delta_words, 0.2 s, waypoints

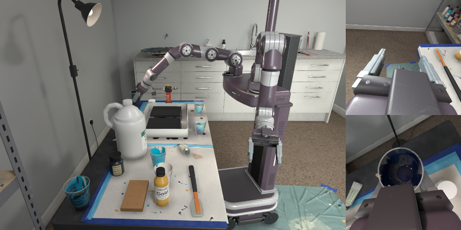R -270 548 1537, -55 81 19, 35 2 94, 63. L 324 498 699, -25 47 -85, -96 0 28, 86. Base. Camera 648, -1 41 91, 100 2 0

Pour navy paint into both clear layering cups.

R near 1 tipaway 0 close 2 L right 0 B500500500
